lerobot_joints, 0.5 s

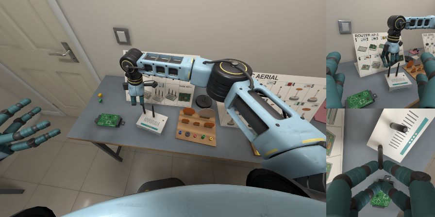R joints 87 2 -92 66 -90 83 65, 504 59 999, -1 7 -100, -100 2 1, 3, tips 18 -9 132, 19 10 132, -19 7 130, -19 -6 130. L joints -27 16 59 140 -64 77 -134, 339 303 1180, 71 -70 -7, -70 -71 7, 112, tips 19 66 131, 19 -66 131, -19 -66 131, -19 66 131. Torso joints 767. Base. Camera 124 -8 1457, 57 -8 -81, -14 -99 0
{"right_j1.pos": 86.6, "right_j2.pos": 2.2, "right_j3.pos": -91.9, "right_j4.pos": 65.9, "right_j5.pos": -90.0, "right_j6.pos": 83.1, "right_j7.pos": 64.6, "right_grip.pos": 3, "right_thumb_x.pos": 18.2, "right_thumb_y.pos": -9.4, "right_thumb_z.pos": 131.7, "right_index_x.pos": 18.6, "right_index_y.pos": 9.9, "right_index_z.pos": 131.6, "right_middle_x.pos": -18.6, "right_middle_y.pos": 6.9, "right_middle_z.pos": 130.4, "right_ring_x.pos": -18.6, "right_ring_y.pos": -6.3, "right_ring_z.pos": 130.3, "left_j1.pos": -27.3, "left_j2.pos": 15.6, "left_j3.pos": 59.3, "left_j4.pos": 139.8, "left_j5.pos": -64.1, "left_j6.pos": 77.4, "left_j7.pos": -134.2, "left_grip.pos": 100, "left_thumb_x.pos": 18.6, "left_thumb_y.pos": 66.1, "left_thumb_z.pos": 131.0, "left_index_x.pos": 18.6, "left_index_y.pos": -66.1, "left_index_z.pos": 131.0, "left_middle_x.pos": -18.6, "left_middle_y.pos": -66.1, "left_middle_z.pos": 131.0, "left_ring_x.pos": -18.6, "left_ring_y.pos": 66.1, "left_ring_z.pos": 131.0, "t1.pos": 767.3, "forward.pos": 0.0, "left.pos": 0.0, "turn_left.pos": 0.0}

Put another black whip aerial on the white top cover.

{"right_j1.pos": 87.5, "right_j2.pos": 3.0, "right_j3.pos": -93.3, "right_j4.pos": 66.8, "right_j5.pos": -93.9, "right_j6.pos": 82.5, "right_j7.pos": 137.6, "right_grip.pos": 0, "right_thumb_x.pos": 18.5, "right_thumb_y.pos": -5.4, "right_thumb_z.pos": 130.3, "right_index_x.pos": 18.6, "right_index_y.pos": 3.1, "right_index_z.pos": 128.9, "right_middle_x.pos": -18.6, "right_middle_y.pos": 4.2, "right_middle_z.pos": 129.2, "right_ring_x.pos": -18.6, "right_ring_y.pos": -3.1, "right_ring_z.pos": 129.4, "left_j1.pos": -27.3, "left_j2.pos": 15.7, "left_j3.pos": 59.3, "left_j4.pos": 139.8, "left_j5.pos": -64.1, "left_j6.pos": 77.4, "left_j7.pos": -134.2, "left_grip.pos": 100, "left_thumb_x.pos": 18.6, "left_thumb_y.pos": 66.1, "left_thumb_z.pos": 131.0, "left_index_x.pos": 18.6, "left_index_y.pos": -66.2, "left_index_z.pos": 131.0, "left_middle_x.pos": -18.6, "left_middle_y.pos": -66.2, "left_middle_z.pos": 131.0, "left_ring_x.pos": -18.6, "left_ring_y.pos": 66.2, "left_ring_z.pos": 131.0, "t1.pos": 767.2, "forward.pos": 0.0, "left.pos": 0.0, "turn_left.pos": 0.0}
